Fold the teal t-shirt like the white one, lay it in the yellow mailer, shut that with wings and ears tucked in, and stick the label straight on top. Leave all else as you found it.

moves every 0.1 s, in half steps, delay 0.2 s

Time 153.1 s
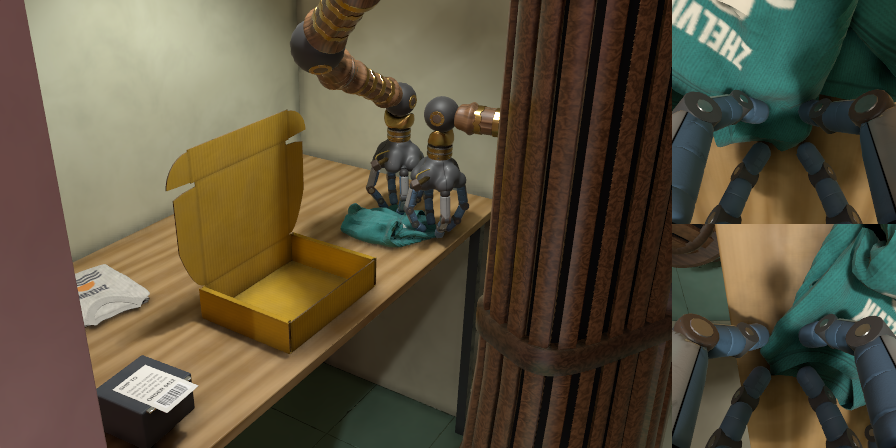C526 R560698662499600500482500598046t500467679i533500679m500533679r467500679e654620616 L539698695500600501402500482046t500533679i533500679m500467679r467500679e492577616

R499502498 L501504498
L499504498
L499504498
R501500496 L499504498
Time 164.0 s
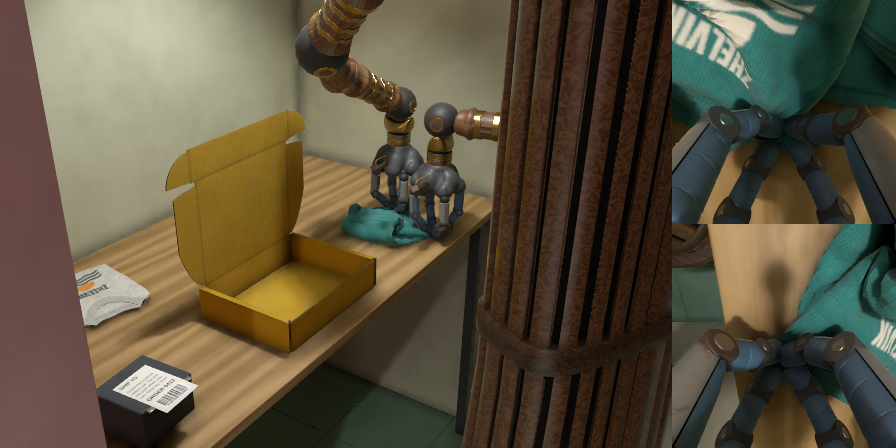C526 R560701662499600500482500598005t500488675i508498672m500512674r487501675e654620616 L539701696500600501402500482009t500514675i513501675m500486675r486501675e494579616

R499468498505500504500 L493470494504500501500m500528480
R497464497505498504500 L491464493504500501500
R497460497505500504500 L492464492503498503500
R496458499505500504500 L490462491503500503500
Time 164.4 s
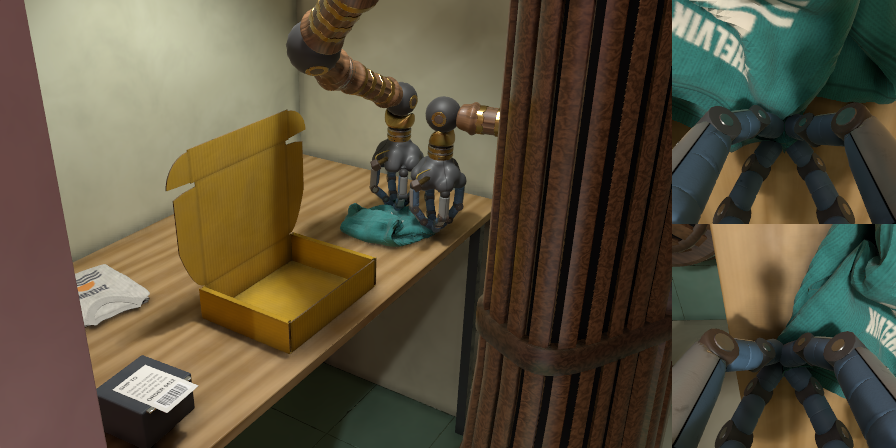C526 R560696662497600504482496598004t500487675i508498672m499512674r487501675e657619617 L538696695498600503402499482009t500514675i513501675m500486675r487501675e488577615

R496458499505500504500 L488462490504500501500e468480495
R494458500505500504500 L486460492506500502500
R492456500505500504500 L484458491505500504500
R492454500505500504500 L482458489503500503500
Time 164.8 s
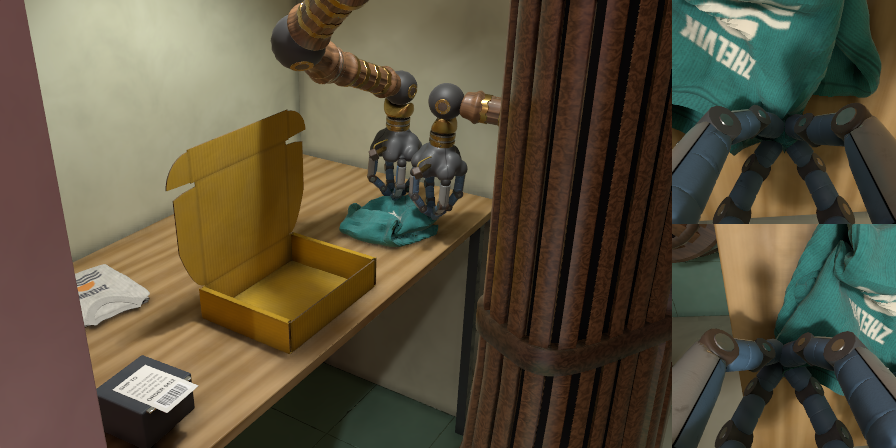C526 R559688662495600507482492598004t500487675i508498672m499512674r487501675e659619618 L536689694497600506402498482009t500514675i513501675m500486675r487501675e482574613

R492454500507500504500m501474481e497502497 L482458489503500503500
R490454499507500504500 L482460489503500503500
R490454497505500504500 L480460490505500504500
R490456499505500504500 L477462492
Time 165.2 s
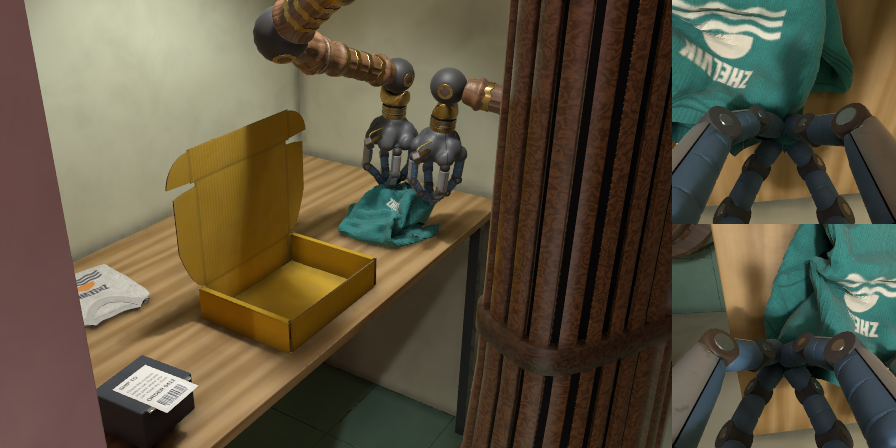C526 R557678663492599511482487598004t500487675i508498672m499511674r487501675e660618618 L533680692495599509402496482009t500514675i513501675m500486675r487501675e474570611

R489458501507500504500 L478466490504500501500
R489460501507500504500 L478466490503500503500e473480493
R489462501505500504500 L478468490503500503500e475478493
R492466500503500503500 L480470490503500503500
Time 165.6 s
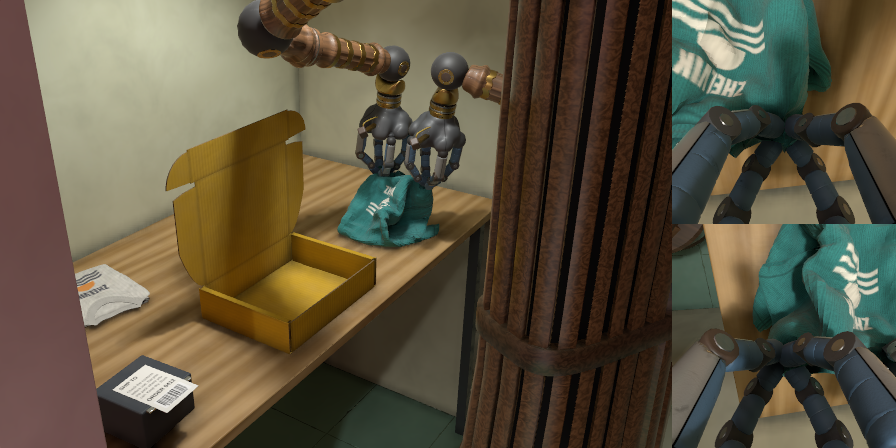C526 R555668664489598516483482597004t500487675i508498672m499511674r487501675e659618619 L528671691493599513402495481009t500514675i513501675m500486675r487501675e467567608

R492468500505500504500 L479474492503500503500
R492472500505500504500 L481478493
R494476500503500503500 L486480492502500501500
R498486499 L491488493
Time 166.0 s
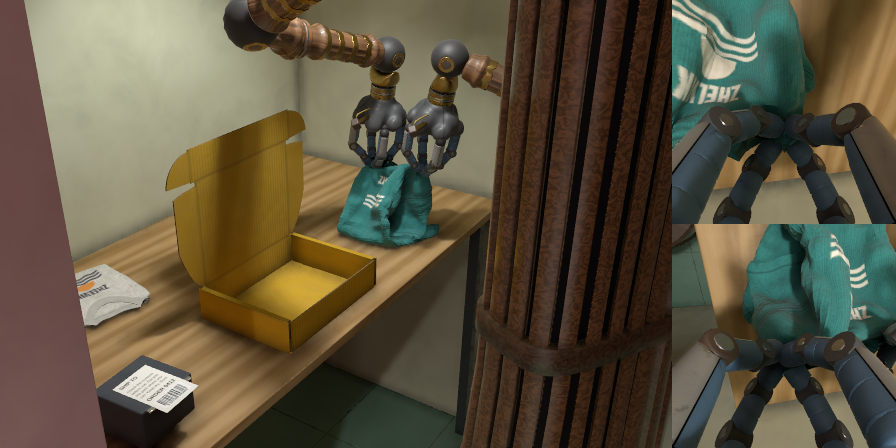C526 R552661664486597519484479596004t500487675i508498672m499511674r487501675e658619619 L523665689491598516402494481009t500514675i513501675m500486675r487501675e462563606

hold
hold
hold
hold
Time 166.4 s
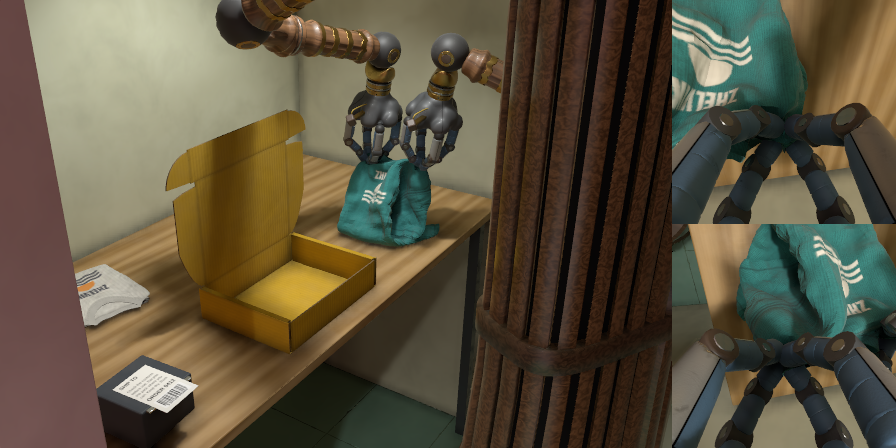C526 R551657665485597520484477596004t500487675i508498672m499511674r487501675e657619618 L521663688491598517402494481009t500514675i513501675m500486675r487501675e459562604

hold
R499496498 L501496498
R497488497502500501500 L497488497501500502500
R493478496503500503500e486506490 L492478498503500503500
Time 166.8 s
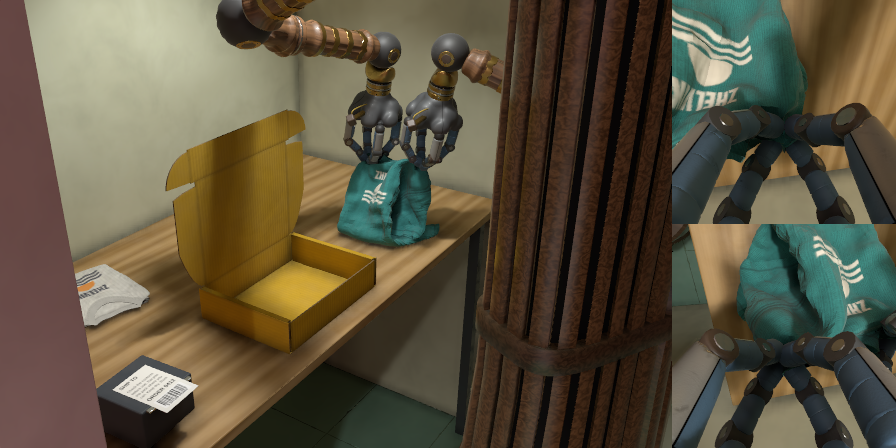C526 R551657665485597520484477596004t500487675i508498672m499511674r487501675e657619618 L521662688491598516402494481009t500514675i513501675m500486675r487501675e459562604

R491470495505502504500 L488470497505500504500
R491464495505502504500 L488466497505502504500
R490462497505500505500 L488462497503502503500
R490460499505500505500 L488460497503500503500
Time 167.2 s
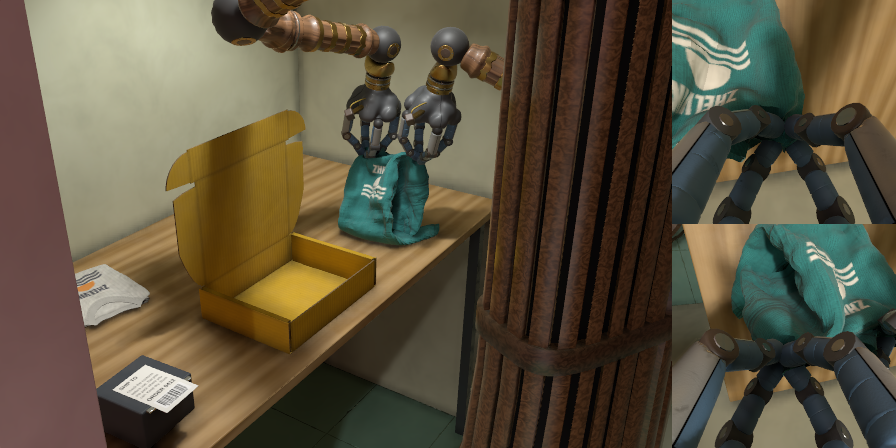C526 R549652665483596523485474595004t500487675i508498672m499511674r487501675e654620617 L519657688488597520402492482009t500514675i513501675m500486675r487501675e456559603

R490456499507502504500 L486456498505500504500e484472500
R488454499507502504500 L486454498505502504500
R488452499507500506500 L486452498505502505500
R488452499507500506500 L485452500507500506500
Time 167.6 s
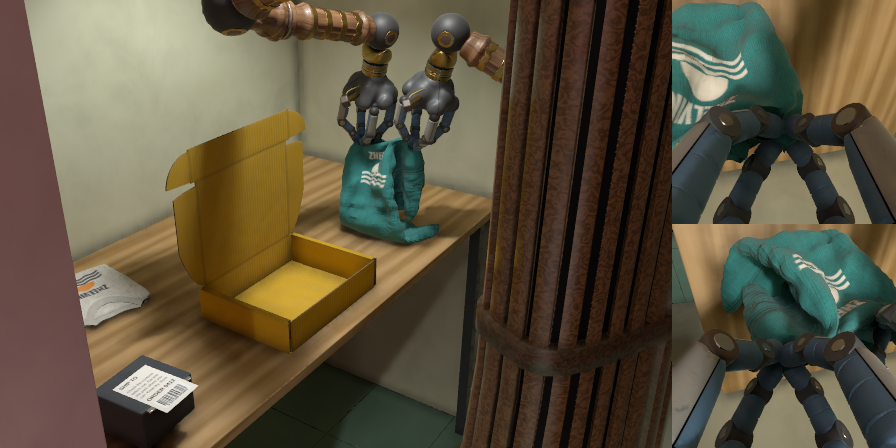C526 R547643665480594527486470595004t500487675i508498672m499511674r487501675e651620616 L516649688487596523402491482009t500514675i513501675m500486675r487501675e453555603

R489448501509502507500 L487450503507500506500
R489448503509502507500 L487448503505500505500
R489446501509502507500e462506481 L489446503505502505500i472499479
R491446502509502507500e462504486 L491446504507502504500
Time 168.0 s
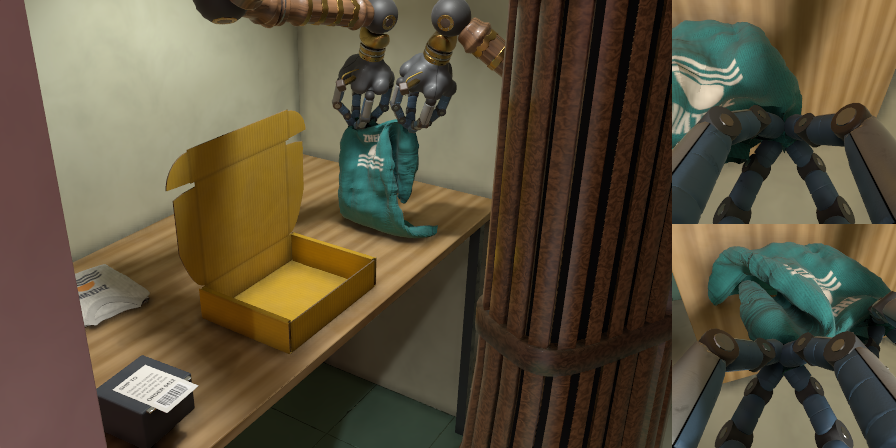C526 R543631666476592532489465593004t500487675i508498672m499511674r487501675e644622614 L512636689483595527402487482008t500514675i513501675m500486675r487501675e449548602

R491446504509502507500e472500505 L488444505507500506500
R490446506509502507500 L488446505507500506500
R492446508509500507500 L490446508507502506500e491466504
R493446509509500507500 L492446508507502506500e493466504
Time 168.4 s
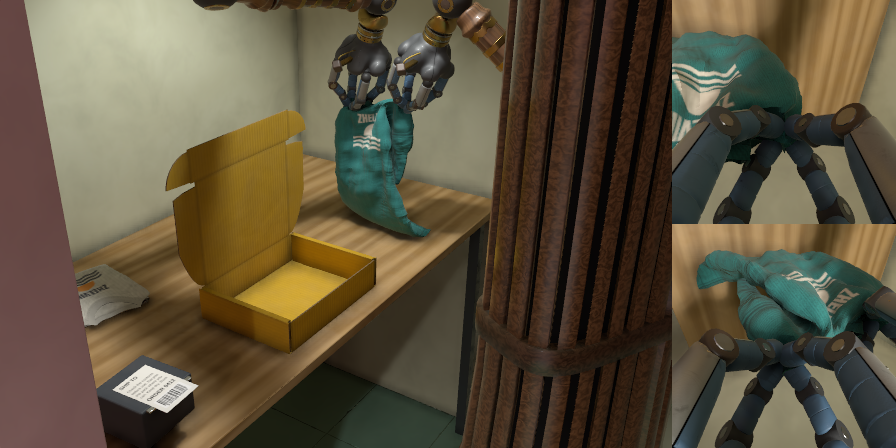C526 R541620667473589537492459591004t500487675i508498672m499511674r487501675e638622614 L510625690480593532403485482008t500514675i513501675m500486675r486501675e446542601

R495444509508502508500 L493446509507500506500e495468505
R495446509506502508500 L493448509507500504500e495472503
R495448509507500506500 L493448511507502504500
R497450510509500507500 L495450511505502505500
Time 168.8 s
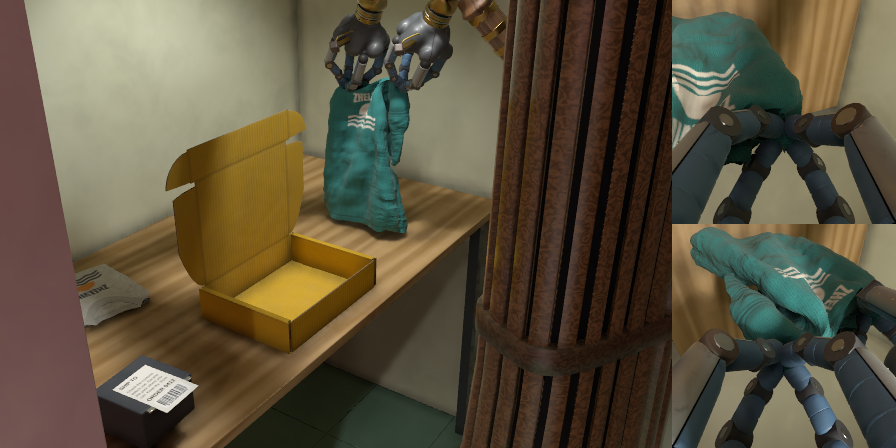C526 R539609670469585542494454589004t500487675i508498672m499511674r488501675e637619623 L508614692477590536403483482008t500514675i513501675m500486675r486501675e445536602

R497452512507502506500 L495452511505500505500
R499452512507502506500 L497454512507500506500
R499454512507500506500e496480546 L497458510
R501460511507500506500e510470563 L499460510505502504500
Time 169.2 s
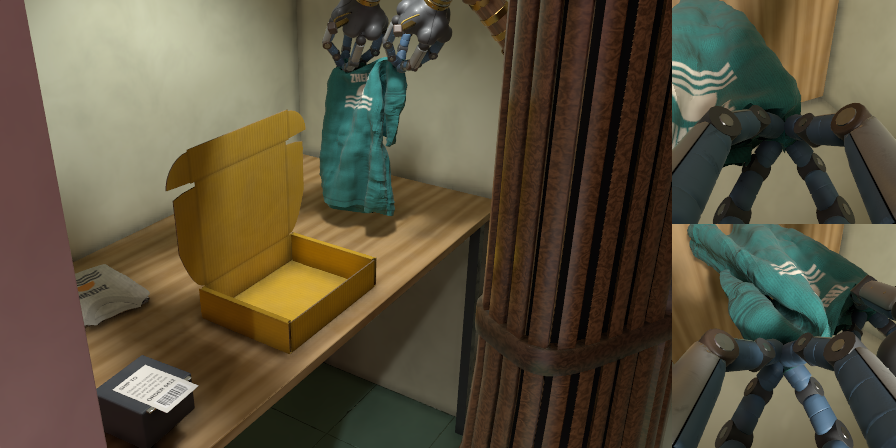C526 R537597673466582547497449586004t500487675i508498672m499511674r488501675e634615635 L506602695474588541404480482008t500514675i513501675m500486675r486501675e444529603

R503462511505502505500e517462573 L499460510505502504500
R503464511505500505500e517460567 L499464510505500504500
R502468509e512466553 L500470508505500504500
R502474507503500503500e507472541 L498474506
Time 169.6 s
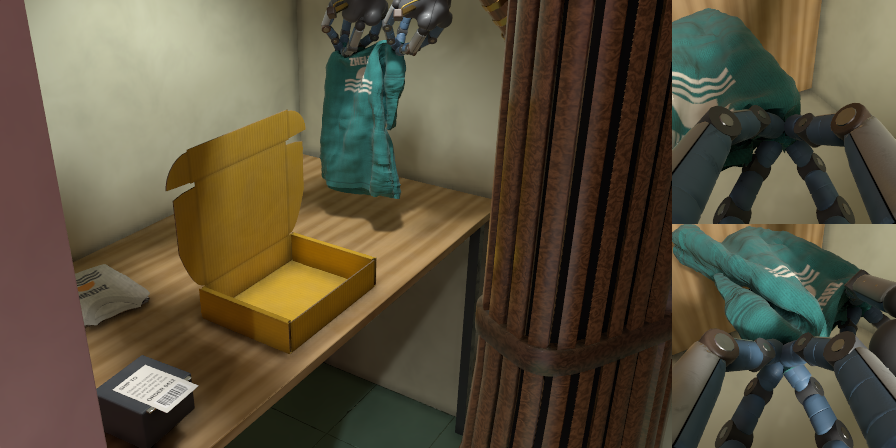C526 R537590676464579550500446584004t500487675i508498672m499511674r488501675e635609645 L506595698473586543404479482008t500514675i513501675m500486675r486501675e443526603

R501484502e506484522 L499484502501500502500
Re504494507
hold
hold
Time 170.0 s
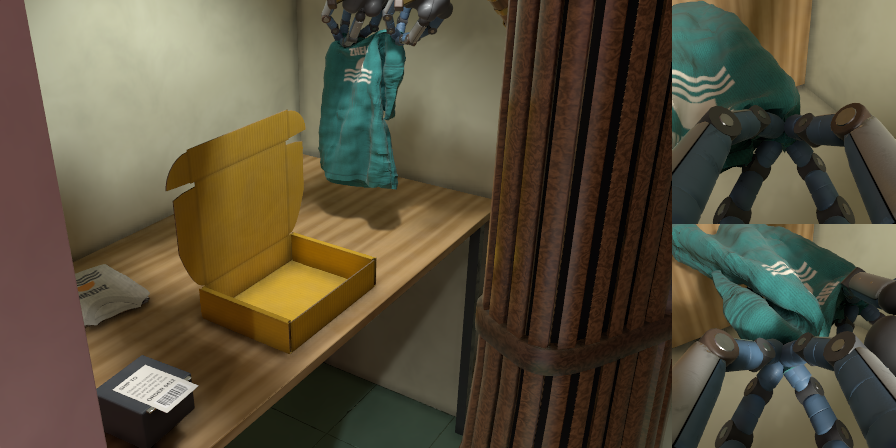C526 R537586678462577551500445583004t500487675i508498672m500511674r488501675e637604654 L506590699471585545404477482008t500514675i513501675m500486675r486501675e444523604

hold
hold
hold
hold
